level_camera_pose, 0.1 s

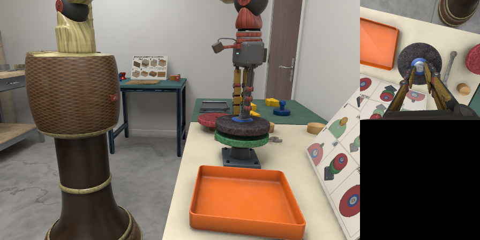R 175 171 693, 0 100 1, -13 -1 99, 28. Camera 324, 0 28 96, 100 0 0
R544543423500600501487499599028

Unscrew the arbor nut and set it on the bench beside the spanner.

R544543423500600501532499595028
